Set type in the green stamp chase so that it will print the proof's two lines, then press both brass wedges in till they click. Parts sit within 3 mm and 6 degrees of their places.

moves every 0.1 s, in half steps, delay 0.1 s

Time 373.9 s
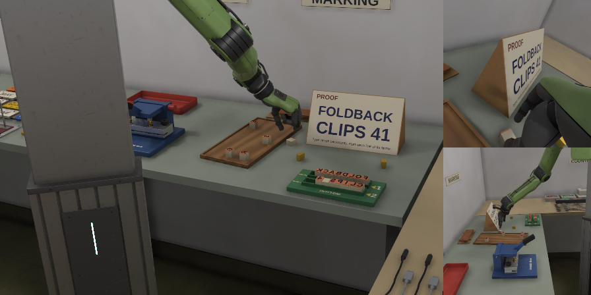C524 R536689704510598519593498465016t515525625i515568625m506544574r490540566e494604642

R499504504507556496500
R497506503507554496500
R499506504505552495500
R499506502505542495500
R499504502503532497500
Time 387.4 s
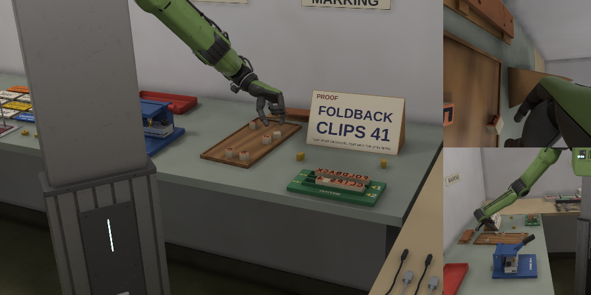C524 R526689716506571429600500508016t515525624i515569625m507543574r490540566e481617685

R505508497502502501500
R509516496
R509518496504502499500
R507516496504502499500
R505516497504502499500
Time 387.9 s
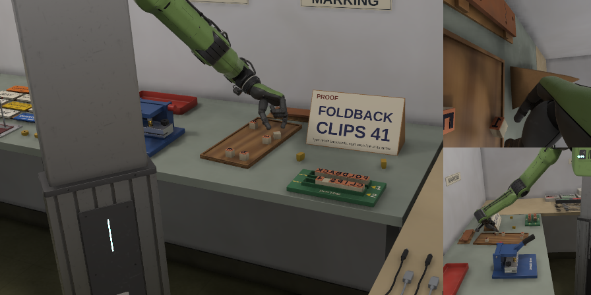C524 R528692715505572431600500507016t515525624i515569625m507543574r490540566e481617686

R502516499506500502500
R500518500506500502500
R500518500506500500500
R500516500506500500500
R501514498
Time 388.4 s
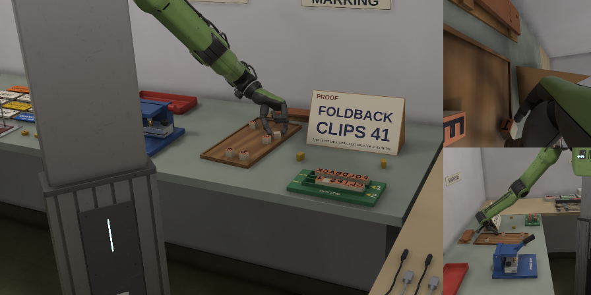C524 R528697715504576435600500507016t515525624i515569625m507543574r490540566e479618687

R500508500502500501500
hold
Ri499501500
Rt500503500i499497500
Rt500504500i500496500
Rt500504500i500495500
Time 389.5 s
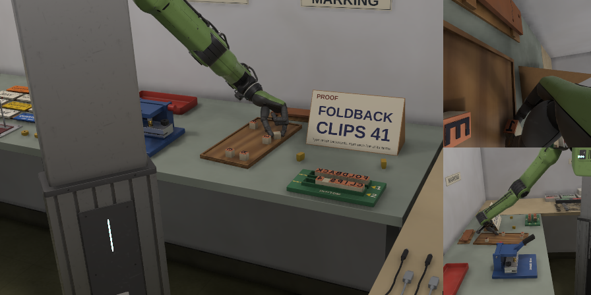C524 R528698715504576436600500507009t515529624i515563625m507543574r490540566e479618687

Rr500500497
Rt501511497m500500497r500500497
Rm500500497r500500497
Rm500500497r500500497
Ri502490497m500500497r500500497
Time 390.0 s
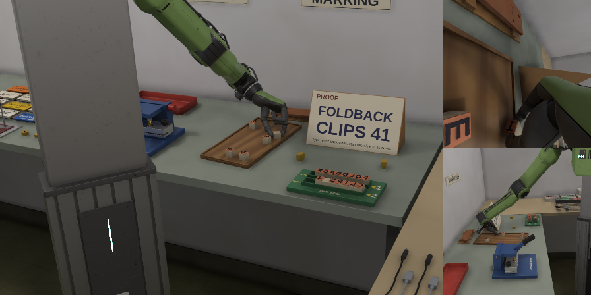C524 R528698715504576436600500507008t515530624i515562625m507544569r490540561e479618687

R500498500
R500482500496500499500m500500497r500501497
R500466500490498497500
R501456498481492501500m500500497
R502456492473486509500m500501498r500501499
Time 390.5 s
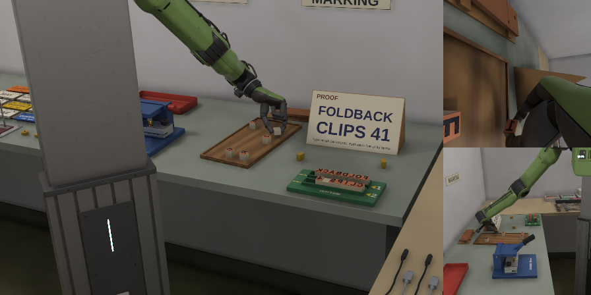C524 R528692715506572431600500509008t515530624i516562625m507544564r490541557e481617685

R506468487466476518500
R507480483462468525500
R503486482459466528500
R500486485459466528500
R495486486459466528500
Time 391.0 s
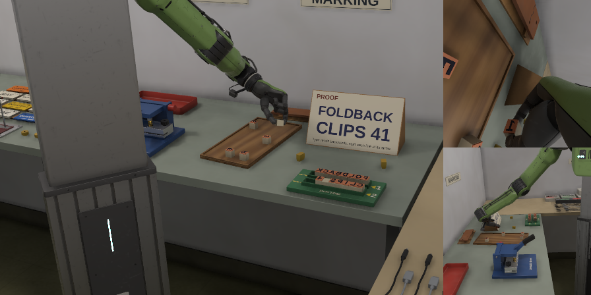C524 R530685710515547413591527530009t515530624i516562625m507545563r490542556e483616684

R493486488459466528500
R489484489459466530500
R488484491459466530500
R489482489459466528500
R490482489462468525500
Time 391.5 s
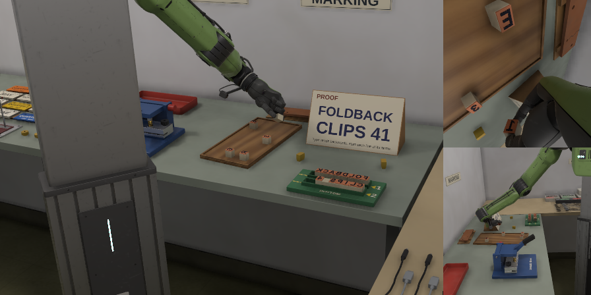C524 R528680707534520408569561539008t515530624i516562625m507545563r490542556e484617680

R493486488468474520500
R496490491475482516500
R500496494485490508500
R501498498
hold
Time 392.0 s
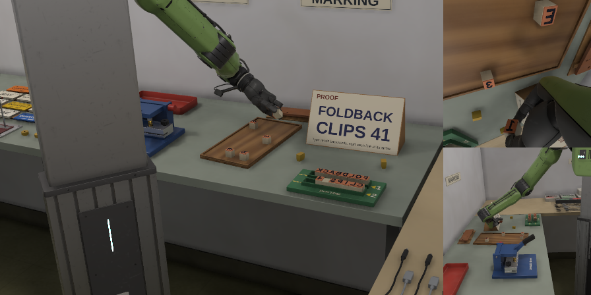C524 R528678705546508411555575535008t515530624i516562625m507545563r490542556e485618678

Rt502511497i501490497r500501499
B500500501
B500500511
B500500528
R497498503 B500500546
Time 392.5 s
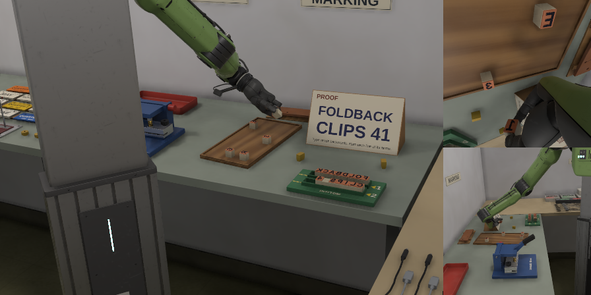C524 R525678709548508413554575537008t516530624i516562625m507545563r490543555e483618681

B500500552
B500500545
B500500527
hold
R505502495
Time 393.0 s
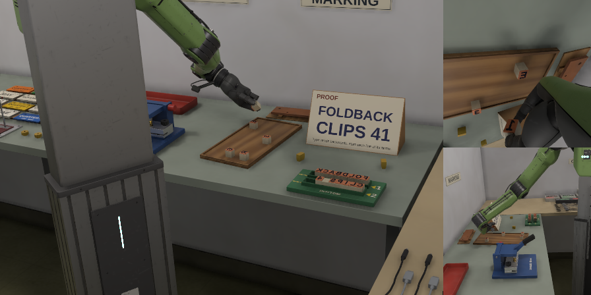C524 R512677725559508420549575544008t516530624i516562625m507545563r490543555e474618691

hold
hold
hold
hold
hold
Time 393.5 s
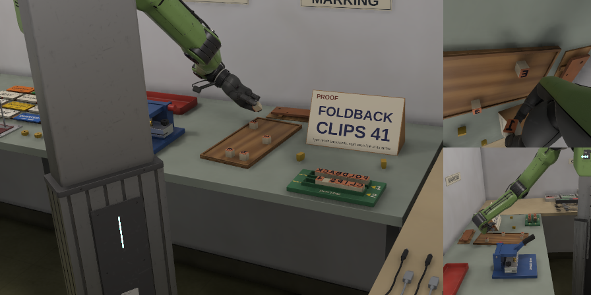C524 R513677724559508419549575544008t516530624i516562625m507545563r490543555e475618690

R499500498493494504500
R497500495483486510500
R496498493471478515500
R496498493464472519500
R496498493459468520500
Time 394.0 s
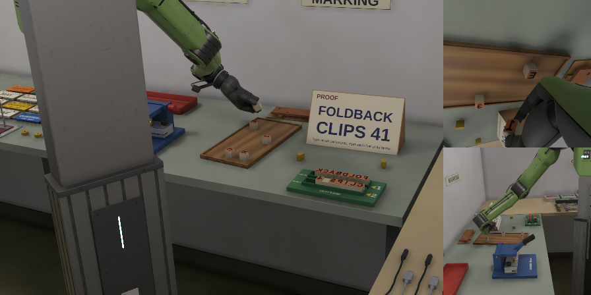C524 R513677723569500428536587535008t516530624i516562625m507545563r490543555e475619689

R496498491457468522500
R496498491457468522500
R496498493457468522500
R498496493457468520500
R498496493456468519500
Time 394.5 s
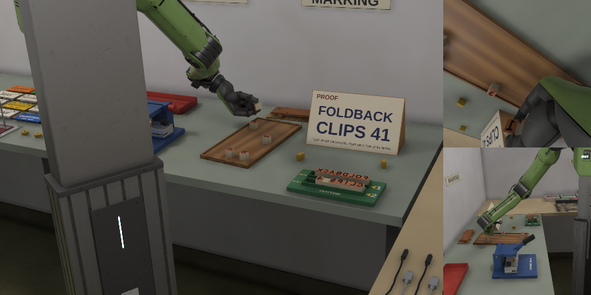C524 R513676722588492453512599505008t516530624i516562625m507545563r490543555e475620685

R498498493456468519500
R498498493454470519500
R497498495454470519500
R498500493454470519500
R498502493456470519500
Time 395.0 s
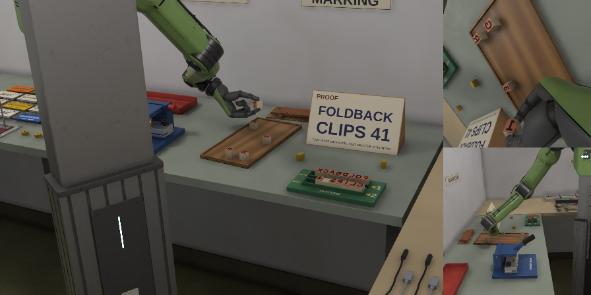C524 R512676722598495482499594466008t516530624i516562625m507545563r490543555e476621681

R500502494456470519500
R500504494454470519500
R500504494454470519500
R499506496454470519500
R500508494454472519500
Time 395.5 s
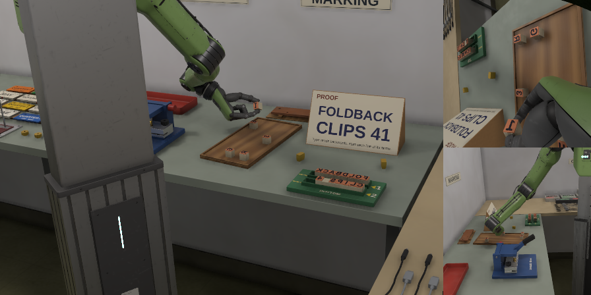C524 R512678721599510509499572431008t516530624i516562625m507545563r490543555e477622677

R500510492454472519500
R500512494454472519500t500510497
R500514492453470521500
R500516492453470521500
R501518490453470521500
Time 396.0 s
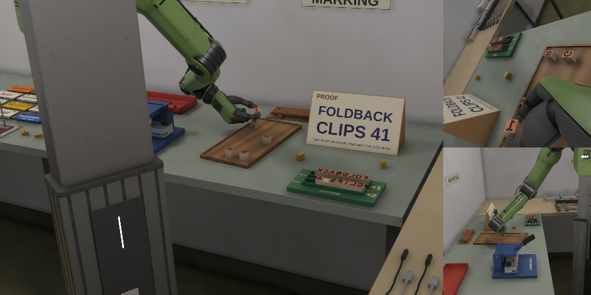C524 R512682720591534525510539408008t515530624i516562625m507545563r490543555e478622674

R503520490455472521500
R503522490456472519500
R503522490458474518500
R502518492465478515500
R502514492474484512500
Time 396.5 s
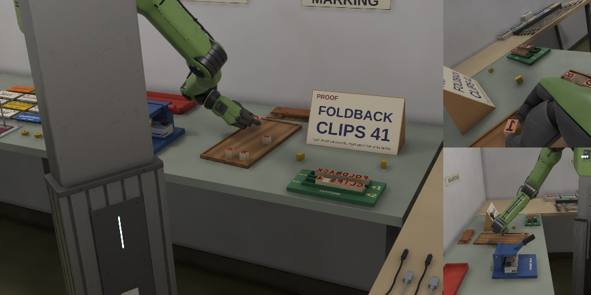C524 R512689718577558527529506404008t515530624i516562625m507545563r490543555e478622671

R501508496486490507500
hold
hold
R500500500
R500502500
R499508502499500502500
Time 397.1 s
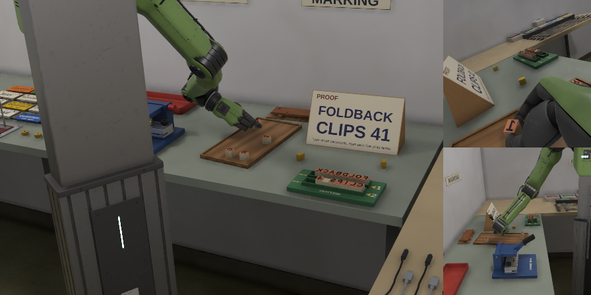C524 R512690717574562526533501406008t515530624i516562625m507545563r490543555e479622671

R499516504497500505500
R499522502499502504500
R498522501501504502500
R498520499503504503500
R500518500503504503500
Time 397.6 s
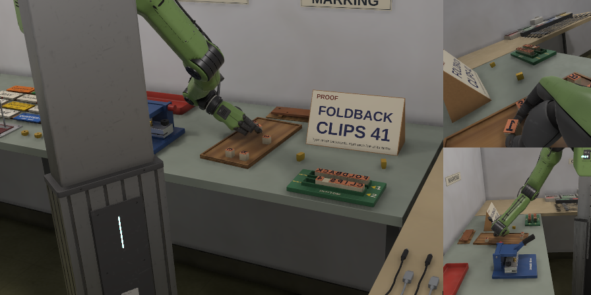C524 R512694718572564525531501405008t515530624i516562625m507545563r490543555e476624672

R500516500
R500512500504502501500
R498508499
hold
hold
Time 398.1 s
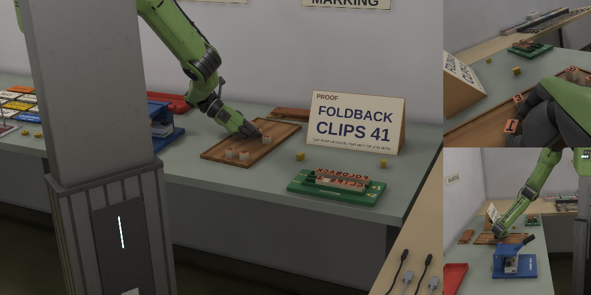C524 R512698718572565525530504405008t515530624i516562625m507545563r490543555e474625673

hold
Rt501505499i501495499
Rt499500500i500499500
Rt500498500i500501500
Rt500497500i500502500
Ri500502500
hold
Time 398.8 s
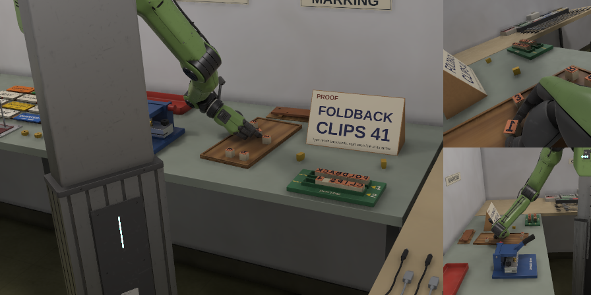C524 R512698718572565525530504405012t515527624i516564625m507545563r490543555e474625673

Ri500503500m500499504r500498504
Rm500499507r500497506
R500490500501500498500t500498501i500503500m499499507r500498508
R500474500502500494500m499500506r500499506
R500460500507502489500r500500504
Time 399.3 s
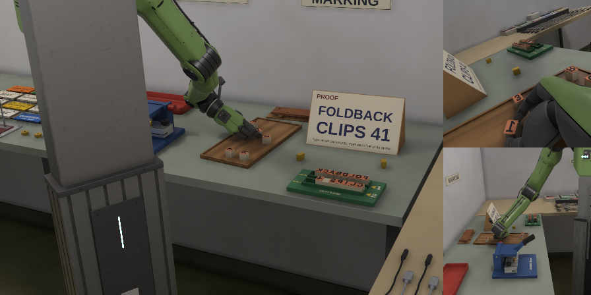C524 R512696718573564525530504405015t515525624i516568625m506543570r490540563e475624673

R498454501519508484500r500500502
R497456505530516481500m500500502
R496464507540522482500i499500500r500500501
R493470511544524481500
R494474509546526481500
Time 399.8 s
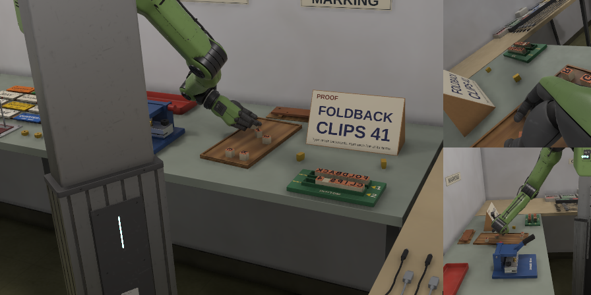C524 R512686719584546529520524405017t515524625i515569625m506543574r490540566e479622672

R491476510548526482500
R491478510548528484500
R489482511546528483500
R489484511546528483500
R489484511546530483500
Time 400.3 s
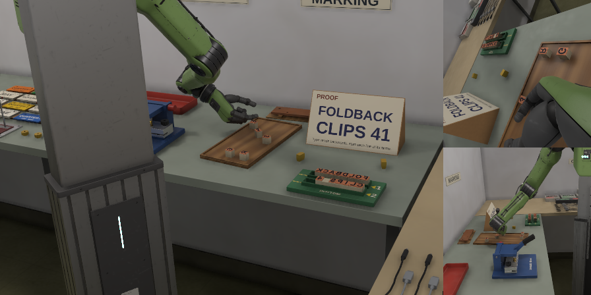C524 R510679721595522521504559420017t515524625i515569625m506543574r490540566e478622674

R486484513545530485500
R486488513545530485500
R486490513545532485500
R486490513543534485500
R485492510543534485500
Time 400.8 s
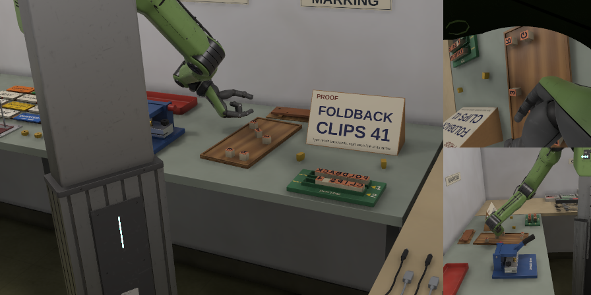C524 R507675723600505502497585447017t515524625i515569625m506543574r490540566e477622678

R485496510543532485500
R485498510541532486500
R487500509535528487500
R490500506527522491500
R493502504518514494500
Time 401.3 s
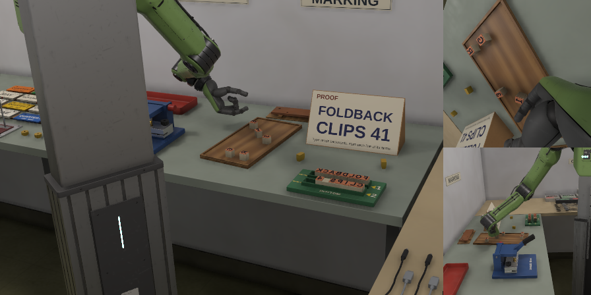C524 R503674725596497471499599484017t515524625i515569625m506543574r490540566e473622683

hold
R500500500502502499500
hold
hold
B500500496
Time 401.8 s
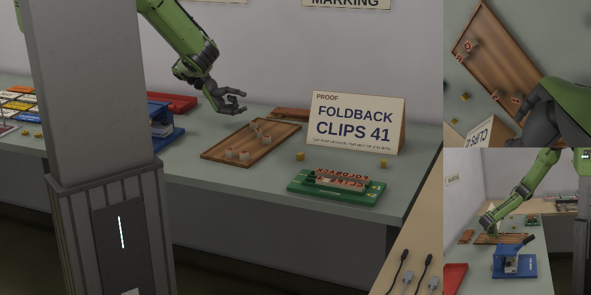C524 R502674725594497467500600490017t515524625i515569625m506543574r490540566e473622684

B500500485
B500500469
R501500498 B500500453
B500500441
R503500497 B500500431
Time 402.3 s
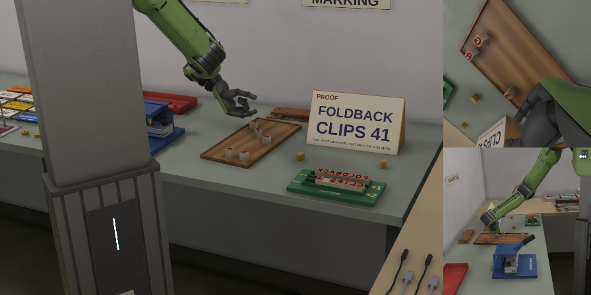C524 R514674712589497456499599490017t515524625i515569625m506543574r490540566e480622675

B500500427
R501500498 B500500425
B500500428
B500500435
B500500446
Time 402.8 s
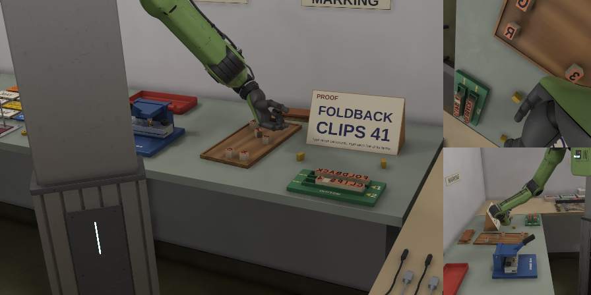C524 R533674683577496436497599491017t515524625i515569625m506543574r490540566e490622656

B500500459
R497498503 B500500475
hold
hold
hold
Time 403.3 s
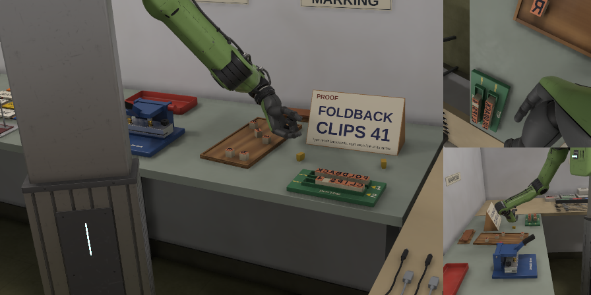C524 R539674669569497428496600491017t515524625i515569625m506543574r490540566e494622645

hold
R500500500
hold
hold
R497500505506508493500
R495500509514516485500
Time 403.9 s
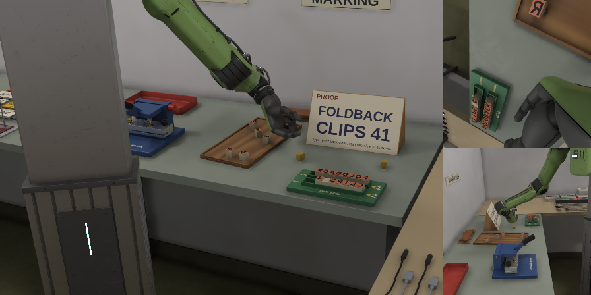C524 R539674669570497428496600491017t515524625i515569625m506543574r490540566e494622645

R493500517523524477500
R492500521529532470500
R489500524532536467500
R487502524532538465500
R487502525532538465500
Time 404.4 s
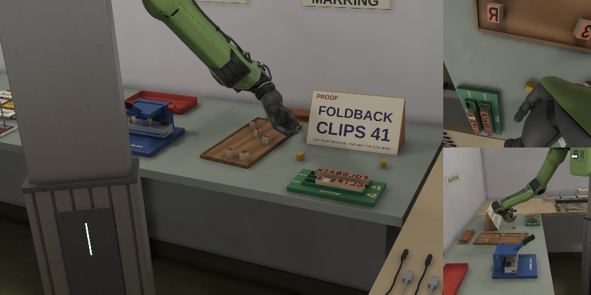C524 R536674673548501412520597512017t515524625i515569625m506543574r490540566e494622651

R487504525532538465500
R487504525530538465500
R485506525530538467500
R484506527530540467500
R486506527530540465500
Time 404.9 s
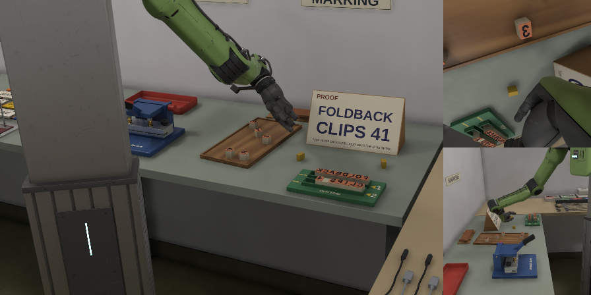C524 R531676679518517403555580524017t515524625i515569625m506543574r490540566e493621656

R486506529530540465500
R486506529530540467500
R486506529528540466500
R488506530528540466500
R488508530528542464500
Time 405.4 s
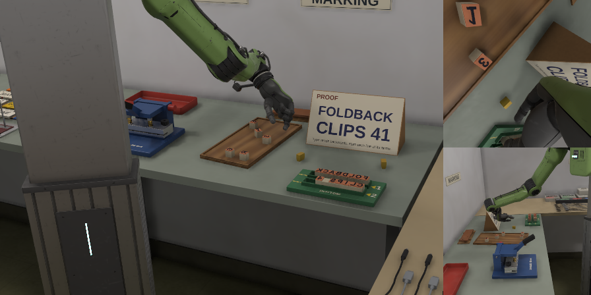C524 R527679687492541409583553517017t515524625i515569625m506543574r490540566e491621661

R488508530528542466500
R486508529528542466500
R488508530528542466500
R488508530528542466500
R490506530528542466500
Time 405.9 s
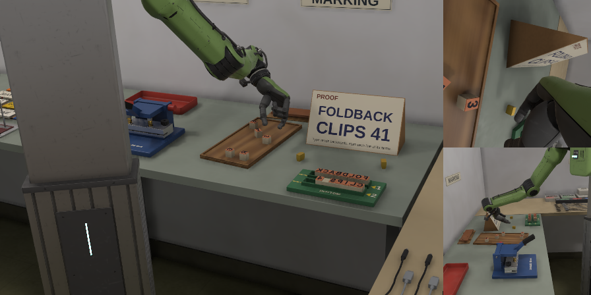C524 R523682695479564426596526495017t515524625i515569625m506543574r490540566e490621664

R488506530528542466500
R488508530525542467500
R488508530525542467500
R488506530528544466500
R488506528528544466500
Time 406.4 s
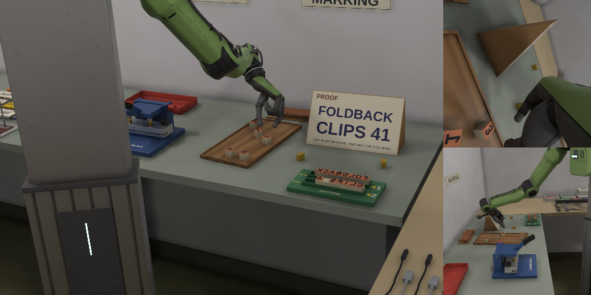C524 R520685705479587456591501458017t515524625i515569625m506543574r490540566e486622668

R486506527527544468500
R486508527527544470500
R486506529527544470500
R484506527527544470500
R483506526527544470500
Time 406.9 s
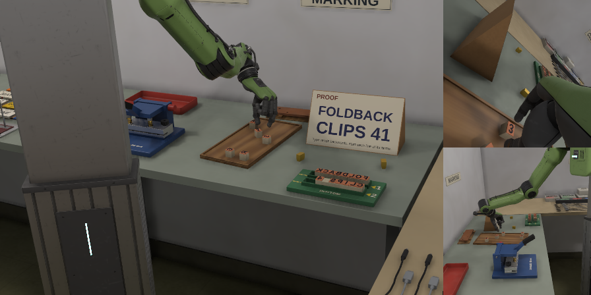C524 R517687713494599484566492426017t515524625i515569625m506543574r490540566e483623671

R483506526526544472500
R483506524526542474500
R483506518520536479500
R486504513515528483500
R494502509508516492500
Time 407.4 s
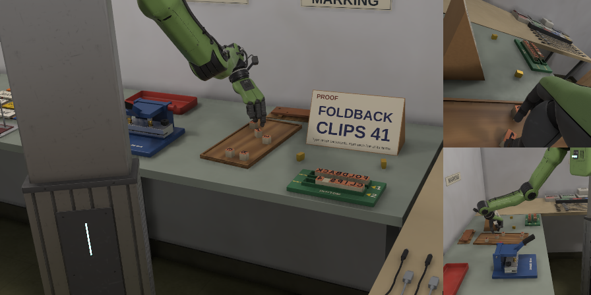C524 R514688719514599504535499406017t515524625i515569625m506543574r490540566e479624673

hold
hold
hold
R499508489500498500500
R496518482500496500500
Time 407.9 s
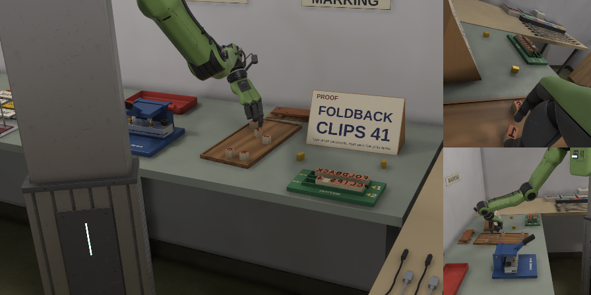C524 R513689720517598506531500405017t515524625i515569625m506543574r490540566e478624673

R498524485
R500524494499500502500
R500522500499500504500
R499520502
R500512500499500502500
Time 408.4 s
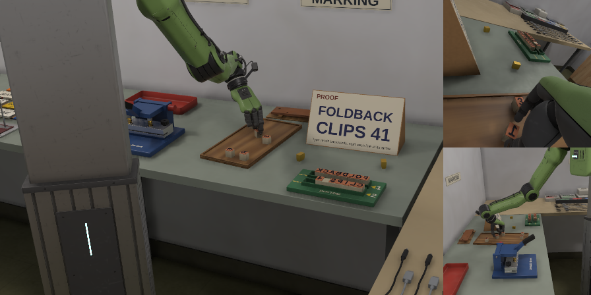C524 R513695718515599506532500405017t515524625i515569625m506543574r490540566e477625673

hold
hold
Rt500506500i500495500
hold
Rt500506500i500494500
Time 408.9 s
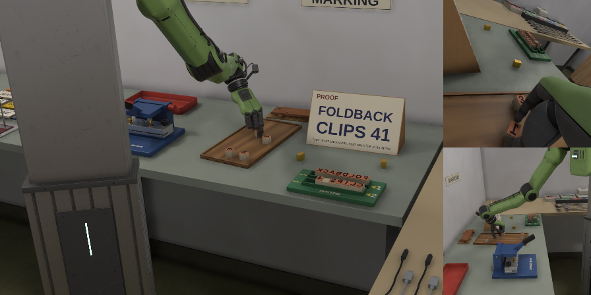C524 R513696718515599505532500405011t515529625i515566626m506543574r490540566e477625674

hold
Rt501505499i501495499m500500499r500500499
Rt501509497i502491497m500500497r500500497
Rt501512496i502488496
Rm500500497r500500497
Rt501512497m500500497r500500497
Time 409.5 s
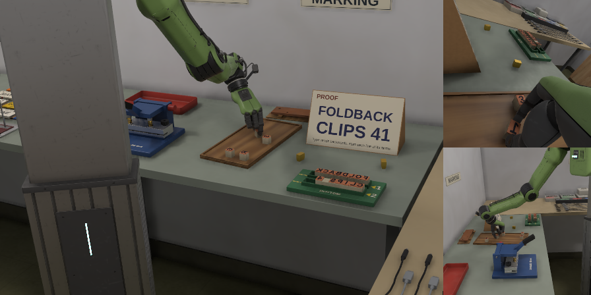C524 R513696718515599505532500405007t515531624i516563625m506543571r490540563e477625674

Rm500500497r500500497
Rm500500497r500500497
R500496500
R500482500501500498500m500500497r500501497
R500466500499498496500
